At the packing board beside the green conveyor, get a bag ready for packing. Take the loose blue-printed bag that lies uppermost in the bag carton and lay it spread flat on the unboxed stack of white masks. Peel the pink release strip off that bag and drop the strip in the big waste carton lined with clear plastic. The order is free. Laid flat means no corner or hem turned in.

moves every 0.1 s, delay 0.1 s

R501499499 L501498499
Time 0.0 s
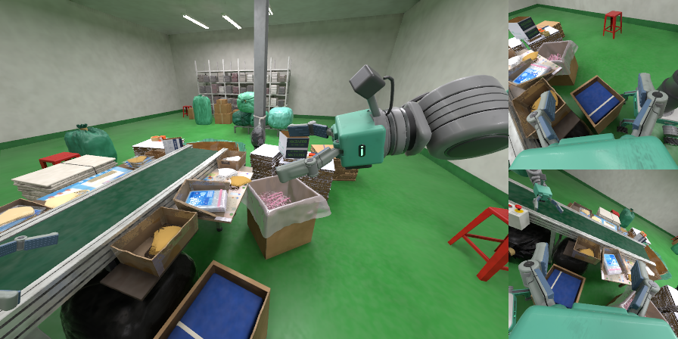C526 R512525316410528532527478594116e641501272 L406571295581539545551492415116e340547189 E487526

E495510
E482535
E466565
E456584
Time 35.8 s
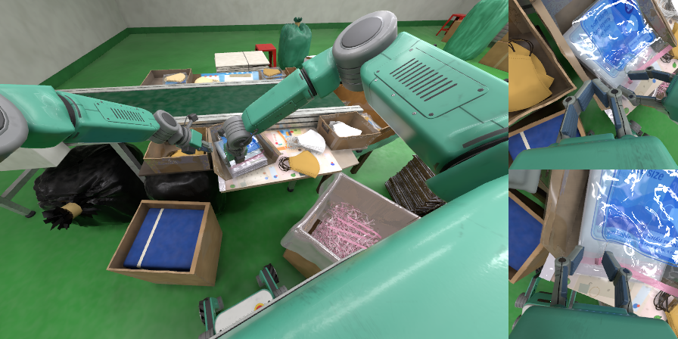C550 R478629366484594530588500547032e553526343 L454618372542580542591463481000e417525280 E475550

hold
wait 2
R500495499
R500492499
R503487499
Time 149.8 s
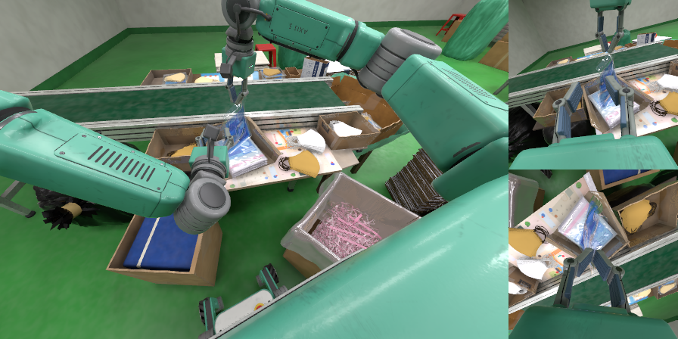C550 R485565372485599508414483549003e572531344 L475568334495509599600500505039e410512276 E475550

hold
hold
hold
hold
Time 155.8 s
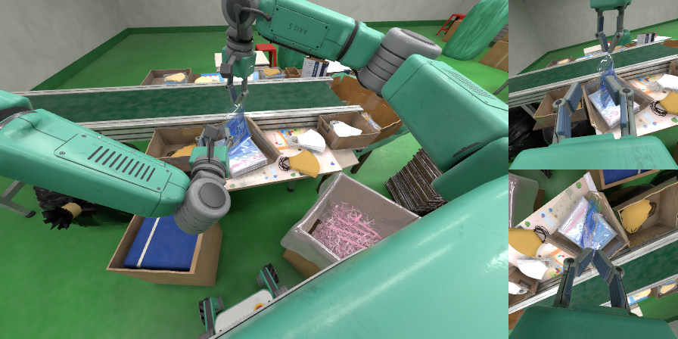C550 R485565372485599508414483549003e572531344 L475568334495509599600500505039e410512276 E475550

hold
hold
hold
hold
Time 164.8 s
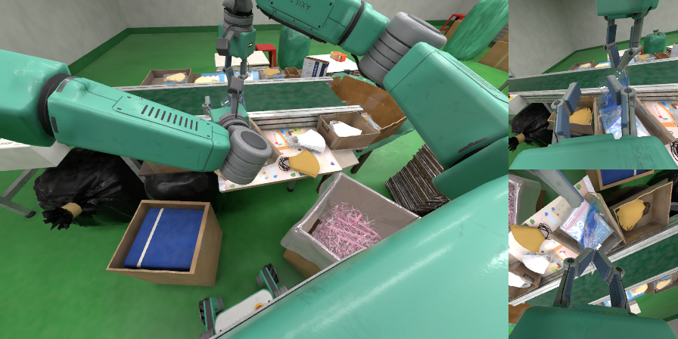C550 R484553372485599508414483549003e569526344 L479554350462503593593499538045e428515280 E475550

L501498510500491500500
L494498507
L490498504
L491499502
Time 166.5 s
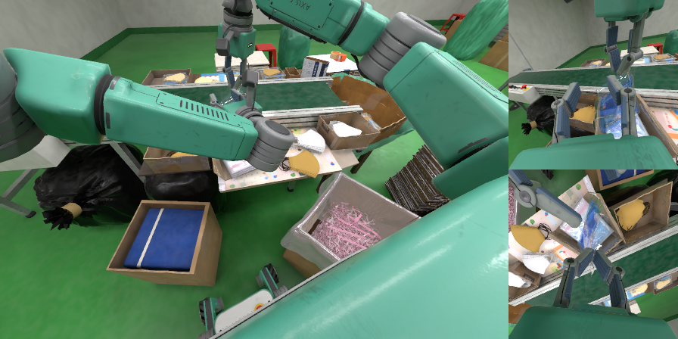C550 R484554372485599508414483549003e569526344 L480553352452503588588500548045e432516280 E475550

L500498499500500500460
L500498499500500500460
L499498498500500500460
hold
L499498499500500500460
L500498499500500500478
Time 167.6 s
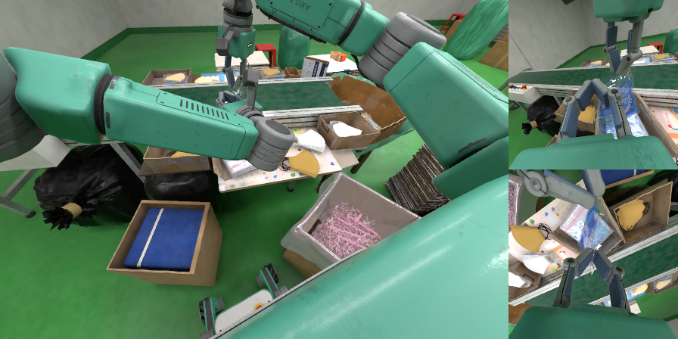C550 R484554372485599508414483549003e569526344 L480553352452504588588500548000e432516280 E475550

L504498489501500499525
L506499486
L507500486500500500540
L506500488500500500540
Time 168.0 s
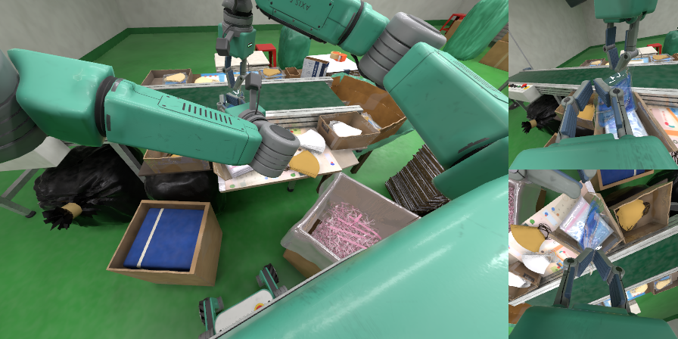C550 R484554372485599508414483549003e569526344 L482553348452503588588500548029e433516280 E475550

L504499490500500500527
L501499493
L500499497
hold
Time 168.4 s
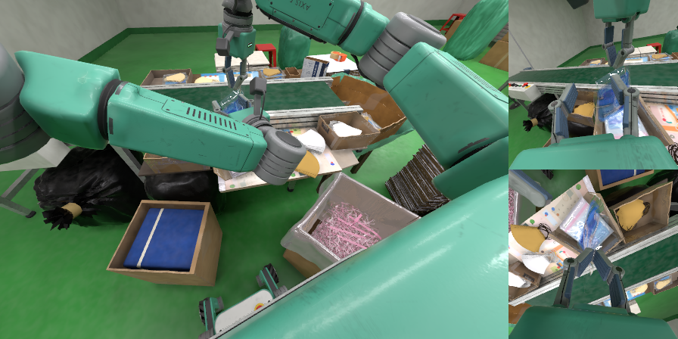C550 R484554372485599508414483549003e569526344 L484554345453504588588500548055e434516280 E475550

hold
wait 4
L497498501500500500496
L495498504500500500490
L493498507
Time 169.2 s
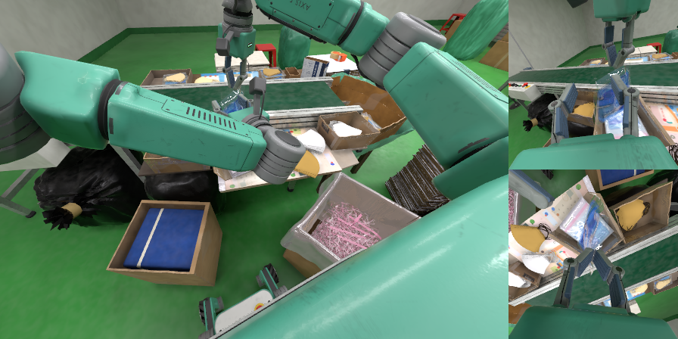C550 R484554372485598508414483549003e569526344 L483554347453504588588500548055e433516280 E475550

L492498507500500500486
L492498507
L494498507
L495498507
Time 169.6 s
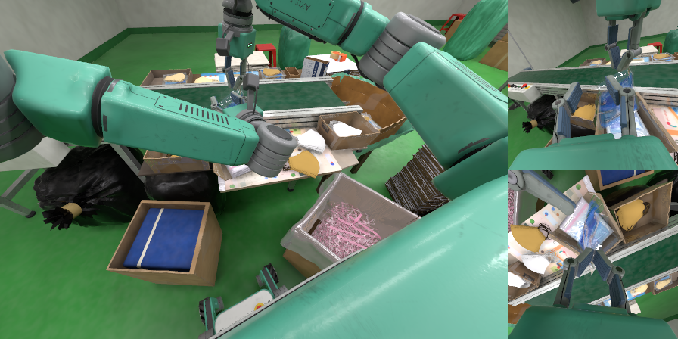C550 R484554372485599508414483549003e569526344 L480553350452504588588500548041e431516280 E475550

L495498507500500500496
L495498506
L496498504
L498499502
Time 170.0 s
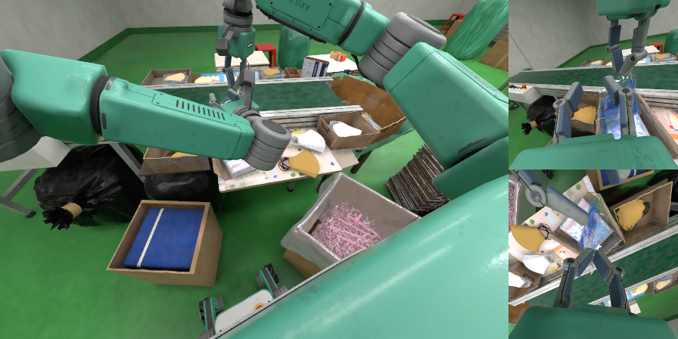C550 R484554372485599508414483549003e569526344 L478553353452504588588500548037e431516280 E475550

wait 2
L499498498
L499498498500500500493
L498499499
L498500501501500500487
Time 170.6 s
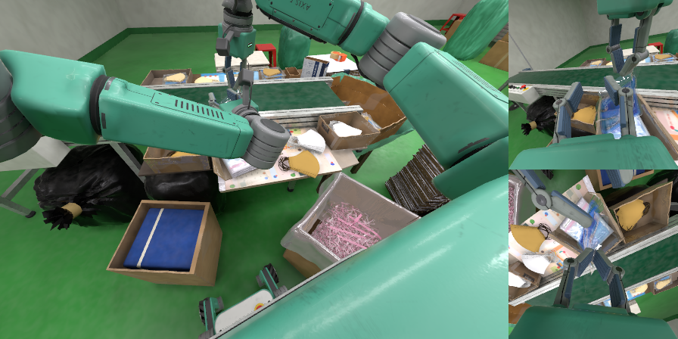C550 R484554372485599508414483549003e569526344 L478553354452504588588500548037e430516280 E475550

L498500502
L498500501500500500500
hold
L499499499
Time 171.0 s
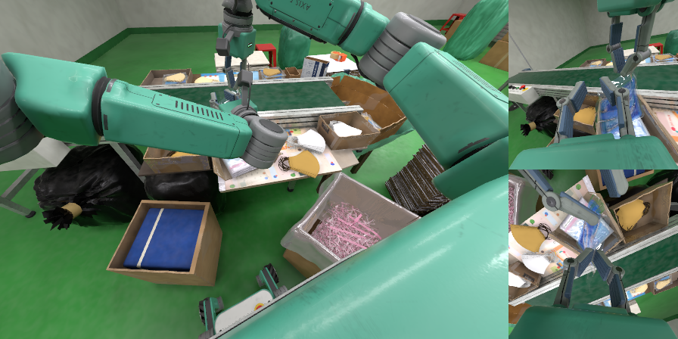C550 R484554372485599508414483549003e569526344 L477554355452503588588500548024e430517280 E475550

L500498499500500500489
hold
hold
L499499498
L499499498500500500487
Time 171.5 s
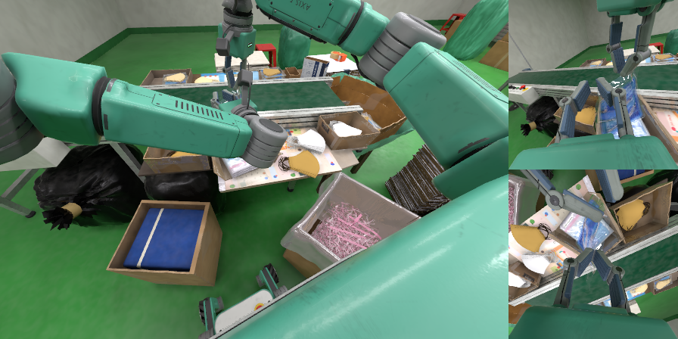C550 R484554372485599508414483549003e569526344 L477554355452504588588500548013e430517280 E475550

hold
hold
hold
hold
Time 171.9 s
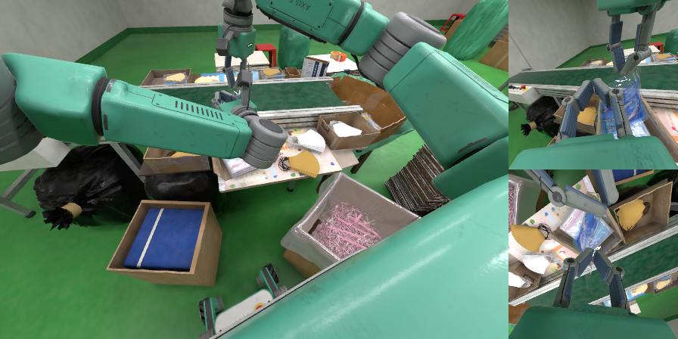C550 R484554372485599508414483549003e569526344 L477554355452504588588500548002e430517280 E475550

hold
hold
hold
hold
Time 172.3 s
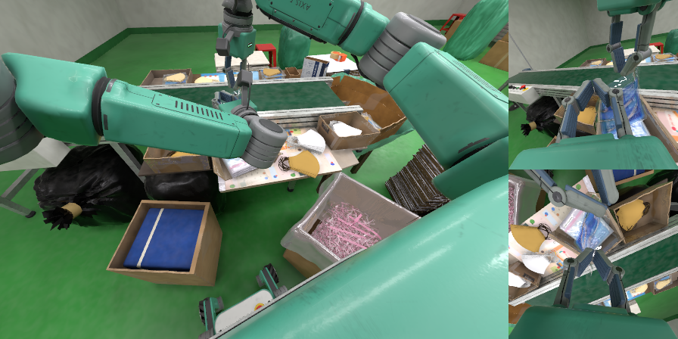C550 R484554372485599508414483549003e569526344 L477554355452504588588500548002e430517280 E475550

hold
hold
hold
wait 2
L499498499500506500500
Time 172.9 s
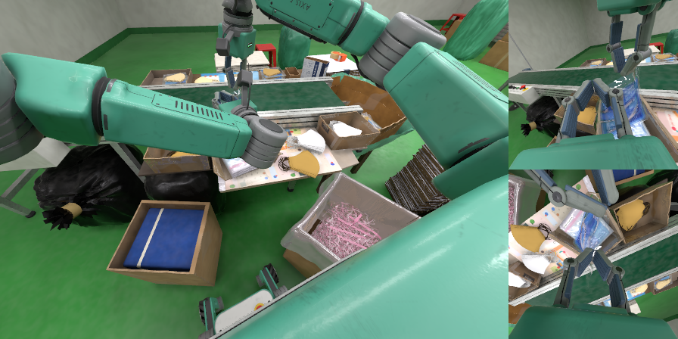C550 R484554372485599508414483549003e569526344 L477554355452504588588500548002e430517280 E475550

L498498498500512500500
L497498498501516500500e475488494
L497498497501518500500
L498498497500519500500
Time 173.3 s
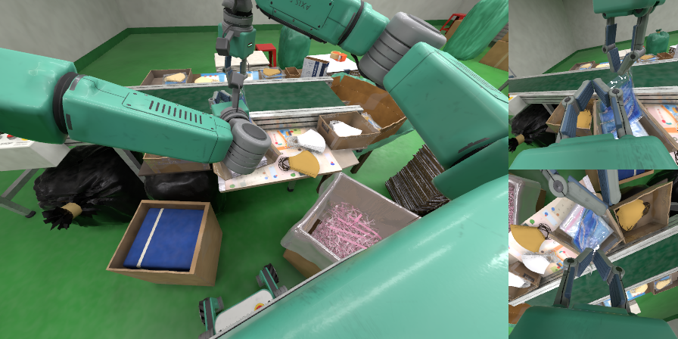C550 R484553372485599508414483549003e569526344 L476554355472503596596500528002e420512278 E475550

L498498497500519500500
L498499498500519500500
L498498498500519500500
L497498498500519500500
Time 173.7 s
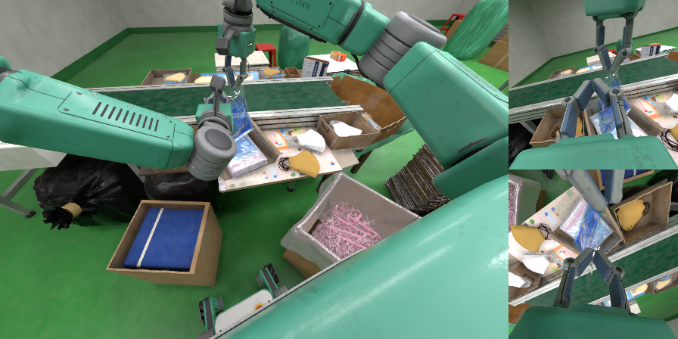C550 R484553372485598508414483549003e569526344 L476554354500503600600500500002e408509274 E475550

L497498498500519500500
L497498498500519500500
L497498498500519500500
L498499498500519500500e474504488
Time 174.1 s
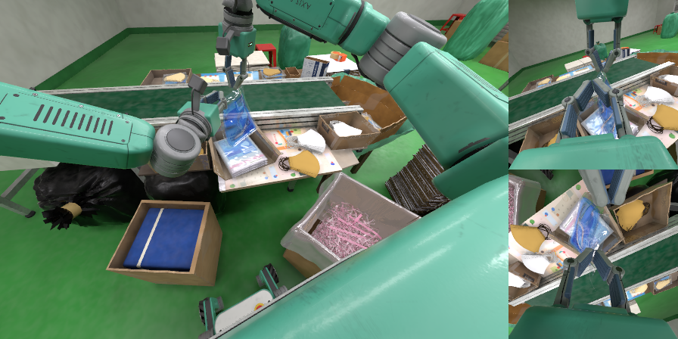C550 R484553372485598508414483549003e570526344 L475554354528503596596500472002e395508268 E475550

L498498498500519500500
L497498498500518500500
L497498498500519500500
L497498498500519499500
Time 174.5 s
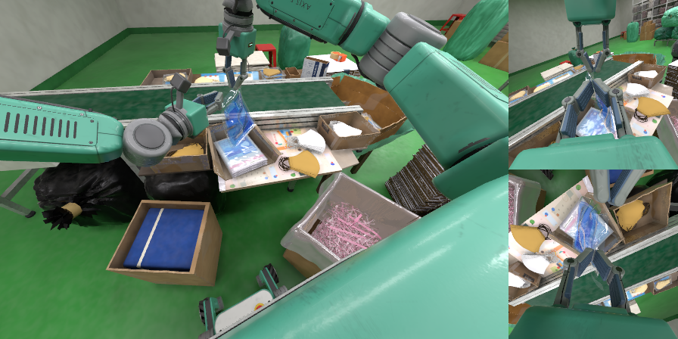C550 R484553372485598508414483549003e570526344 L475554354553504585585500447002e384513263 E475550

L497498499501519499500
L498498499501517500500
Re498501500 L501497498501514500500e484570491
L500497499500512500500
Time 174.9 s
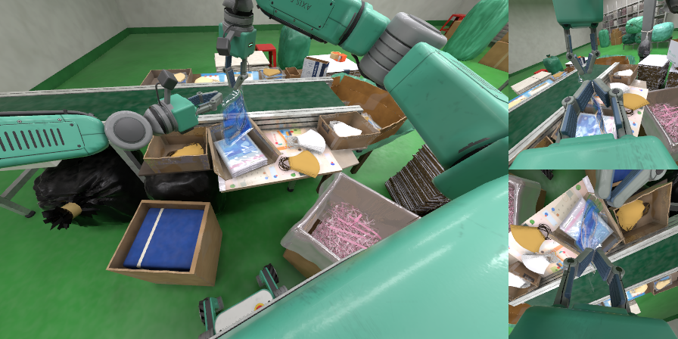C550 R485553372485598508414483549003e570526344 L475554354572504569569500428002e375534259 E475550

L496498500500512500500
L493499501500512500500e519595491
L493500501500512499500e524567496
L497499499501513498500
